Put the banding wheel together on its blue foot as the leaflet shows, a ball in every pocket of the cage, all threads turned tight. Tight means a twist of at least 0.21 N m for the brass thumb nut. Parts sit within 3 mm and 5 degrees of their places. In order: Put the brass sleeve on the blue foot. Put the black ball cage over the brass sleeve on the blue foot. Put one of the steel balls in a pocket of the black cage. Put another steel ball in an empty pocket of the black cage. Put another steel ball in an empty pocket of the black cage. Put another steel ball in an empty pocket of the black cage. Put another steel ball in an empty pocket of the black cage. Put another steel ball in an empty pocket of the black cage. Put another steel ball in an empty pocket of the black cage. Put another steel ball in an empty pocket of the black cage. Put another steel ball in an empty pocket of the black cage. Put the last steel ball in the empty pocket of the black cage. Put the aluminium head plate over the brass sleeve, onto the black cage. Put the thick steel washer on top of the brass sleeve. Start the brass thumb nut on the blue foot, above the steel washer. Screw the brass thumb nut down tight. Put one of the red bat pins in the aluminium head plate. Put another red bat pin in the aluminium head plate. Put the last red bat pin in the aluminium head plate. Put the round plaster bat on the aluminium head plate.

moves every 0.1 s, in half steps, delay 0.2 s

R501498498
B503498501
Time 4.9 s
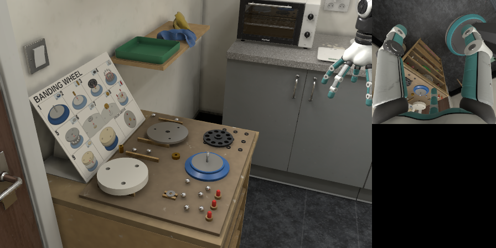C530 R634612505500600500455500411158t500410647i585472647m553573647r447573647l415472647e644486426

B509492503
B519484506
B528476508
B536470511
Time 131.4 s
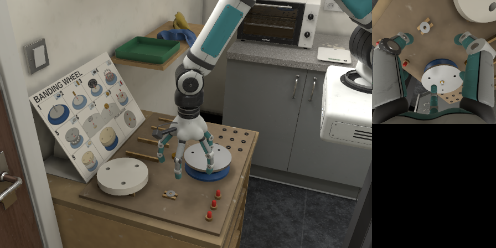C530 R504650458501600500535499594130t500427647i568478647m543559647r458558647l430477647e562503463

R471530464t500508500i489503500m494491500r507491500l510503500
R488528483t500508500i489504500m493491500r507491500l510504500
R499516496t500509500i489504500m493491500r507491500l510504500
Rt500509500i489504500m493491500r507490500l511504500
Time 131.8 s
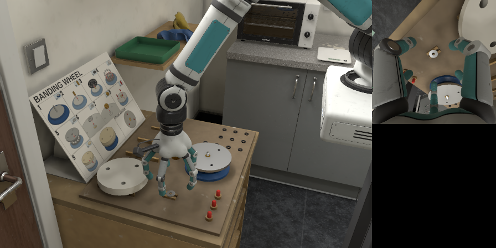C530 R494655446501600500535499594106t500434647i555482647m535548647r466547647l442481647e555512456

Rt500508500i489504500m493491500r507490500l511503500
Rt500509500i489504500m493491500r507490500l511503500
Rt500510500i489503500m493490500r507491500l511503500
Rt500511500i495501500m494491500r503496500l511504500
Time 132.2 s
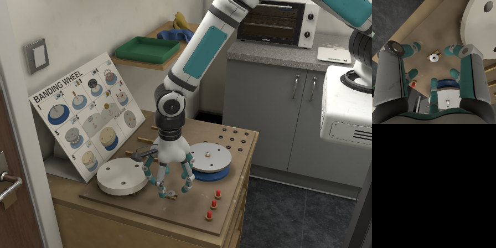C530 R493657445500600500535500594080t500445647i542486647m527538647r474536647l455486647e554513456

Rt500511500i495501500m497495500r503496500l506502500
Rt500511500i496501500m498496500l505502500
Rt500506500l503501500
Rt500506500i498501500
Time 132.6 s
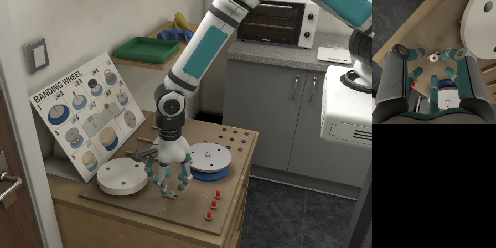C530 R493657445500600500535500594057t500459647i533489647m520527647r480528647l467489647e554513456

Rt500503499i496502499m497496498r503496499l505502498
Rt500502500i500501500m499500500r500499500l500500499
Rt500502500i501500500m500501500
Rt500501500i501499500r499501500
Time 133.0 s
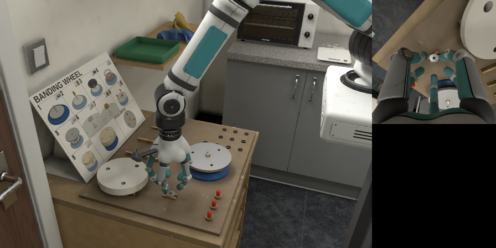C530 R493657445500600500535500594046t500467647i529491646m518524647r482524646l471491646e554513456

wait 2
R503518503
R503536503
R503540503
R503536503t500502500i499501500m499498500r501499500l501500500
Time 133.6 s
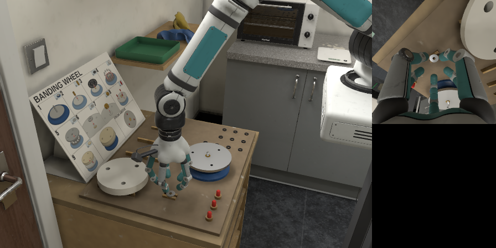C530 R493659445500600500535500594047t500468647i530490646m518526647r482525646l470490646e553514456

R504528501t500505500i496502500m497495500r503496500l504501500
R503518500t500505500
R503508500t500505500i496501500m497495500r503496500l504501500
Rt500505500i500499500m496495500r503496500l504502500
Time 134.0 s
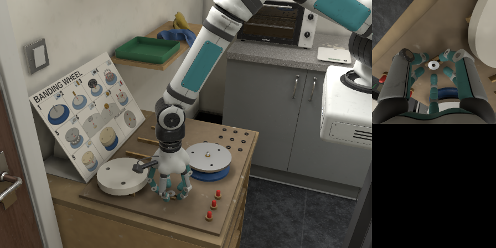C530 R493667445501600500535500594043t500471647i529491646m517524647r483524647l471490646e550520455

Rt500505500i500499500r503496500l504502500
Rt500505500m496495500r503496500l499500500
R501500501t500505500m496495500r503496500l499499500
Rt500505500m496495500r503496500
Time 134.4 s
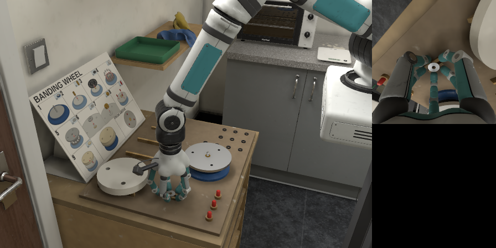C530 R493668445500600500535500594029t500478647i528491647m513518647r487519647l475492647e549521455

Rt500500499m499499500r503496500
Rt500502499i498501499m498497498r501498499l503501499
Rt500506497i493502497m496493496r503495496l507502497
Rt500509496i489504495m493490494r506492494l511504495
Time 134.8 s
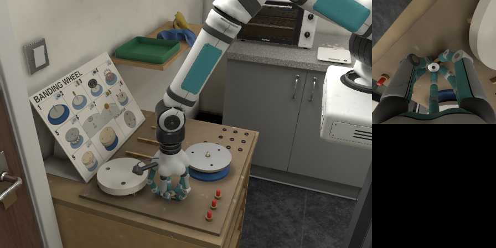C530 R493668445500600500535500594023t500480647i528491647m511515648r489516647l473491647e549521455

Rt500510495i488504495m492489493r507490494l512504495
Rl512503495
Ri489502496r505490495
Rm494489494
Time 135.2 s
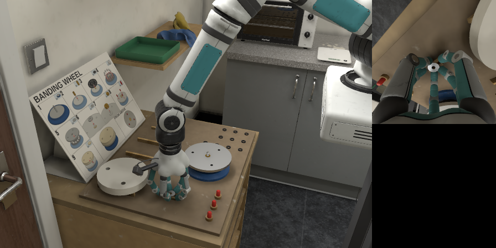C530 R493668445500600500535500594020t500481646i526492646m509514647r490515646l475493646e549521455

R504496501
R503486500
R504472501m495490494l510501496
R509452508500492500500
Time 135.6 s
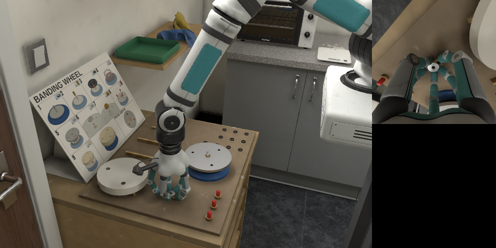C530 R493668445500600500535500594019t500481647i526492646m509514646r490514646l476493646e549521455

R516434518499484501500i494502497m496492495l504500498
R532436539499478501500
R548448560500474500500i499501499m496493496r503491495l504500499
R556464571500472500500
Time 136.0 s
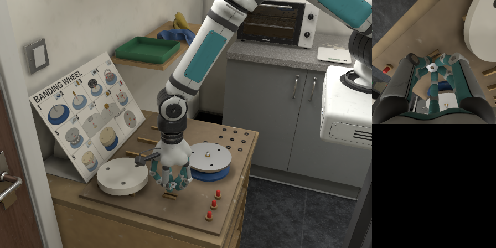C530 R495659447500600500529500596018t500480647i517494643m509511645r491514646l479493645e554513457

R561476575499472501500
R565486577500472500500
R563492575500472500500
R561500573500474500500
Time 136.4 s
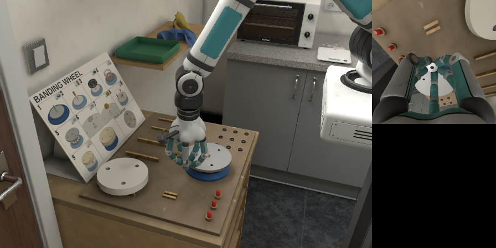C530 R508650464499600499506501600018t500480647i517494642m508511645r491514646l479493645e564500468

R553508566500476500500
R538518545500482500500t500511495i498500499m497494497r503490495
R520524522500488500500
R509516508
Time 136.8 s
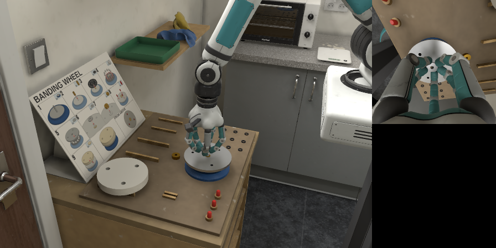C530 R519651477499600498489502599018t500480647i517494642m508511645r491514646l479493645e567498474

hold
hold
hold
hold
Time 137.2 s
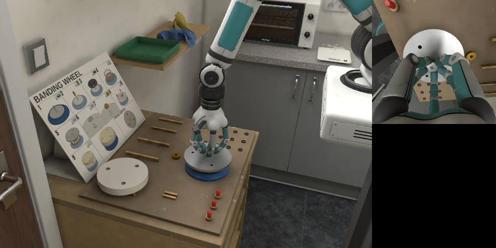C530 R521654480499600498484502599018t500480647i516494642m509511646r490514646l479493645e566500476

R499500504496500493500
R494500506494500486500t501512494i498499499m498494497r502491495l504500498
R496500504496500490500
R501500501
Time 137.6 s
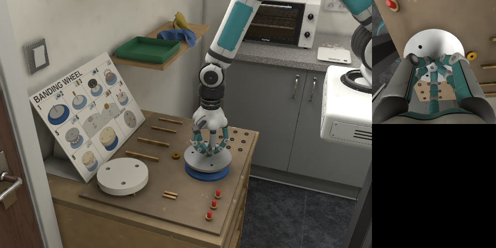C530 R521654480501600497484503599018t500480647i516494642m509511646r490514646l479492645e565500476

R504500501
R504504501
R501506501
R501506501
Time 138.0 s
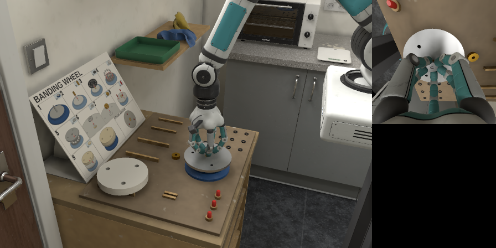C530 R520654480506600495484506599018t500480647i516493642m509511646r490514645l479492645e564502477

R501506501
R504504501
hold
Rt501513493i498501499m498495497r502491496l503499499
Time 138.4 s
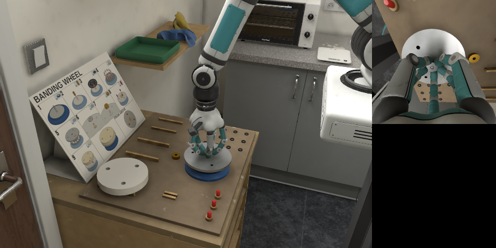C530 R520656480506600495484506599018t500480647i516493642m509511646r490514645l479492645e562503477

hold
hold
R501500501t500506497i499500500m499497499r501495498l502500500
Rt500499500i500499500m500499500r500499500l500501500
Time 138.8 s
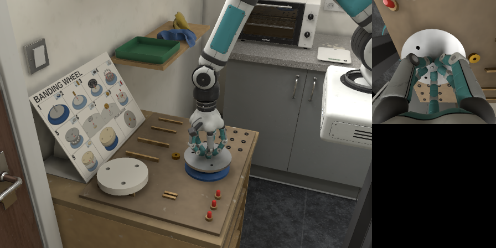C530 R520656480506600495484506599018t500480647i516493642m509511646r490514645l479492645e562503477

Ri501499500m501500500r500500499l499500500
Rm501501500
Rt500500499i501500500r499501500
Rt500499500i502500500m501502500r499501500l499499500
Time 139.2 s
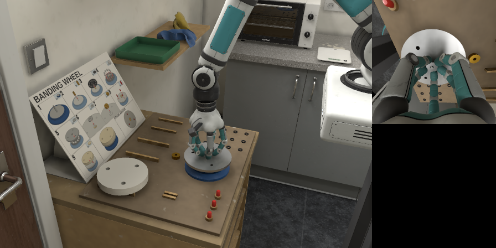C530 R520657481506600495484506599020t500478647i516493642m509512646r490514646l478492646e562503477

Rt500496500i504499500m503504500r497503500l496499500
Ri503499500
Ri501500500l498499500
Ri499500500m501501500l501500500
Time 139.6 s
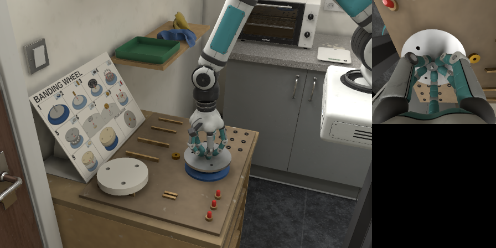C530 R520657480506600495484506599024t500477647i518492642m511513646r489516645l477491645e562503477

R504500501i498501500
Ri497501500l503501500
Ri497501500
R501498501l503501500
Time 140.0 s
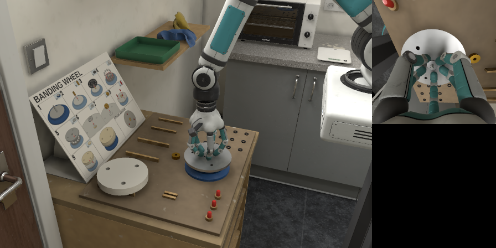C530 R520657480506600495484506599029t500474647i519492642m512515645r487518645l476491645e562503477

hold
Ri499500500m500501501
hold
hold
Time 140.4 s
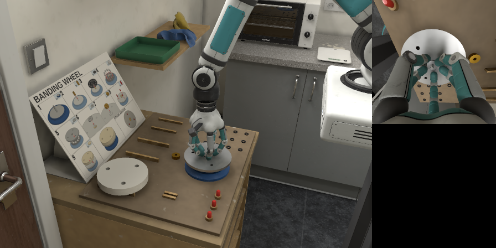C530 R520657481506600495484506599029t500474647i516493642m512515645r487518645l479492645e562503477

hold
R503486500
R500474503500498500500
R479468513501490501500t500499500i503500502m502503501r499502501l499500501
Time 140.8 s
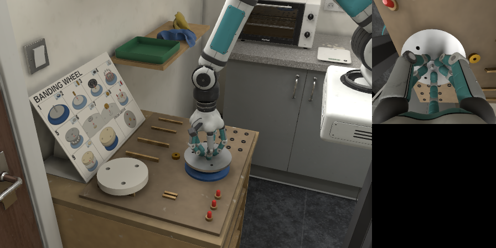C530 R520656481506600495484506599029t500474647i516493642m512516646r487518645l479492645e562503477

R455470523501482504500t500501500i505500503m503504501
R434482534503478506500i506499504l498500501
R423500542503476506500
R424516541503474506500i503500501
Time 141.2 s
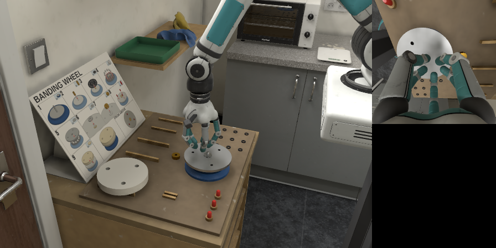C530 R511650485504600497473504596033t500475647i520493645m514519647r486519646l478492646e563502478

R434528534504476504500
R459532522504482504500i502500500
R483532512501488504500l499500500
R496518504500494503500t500500499
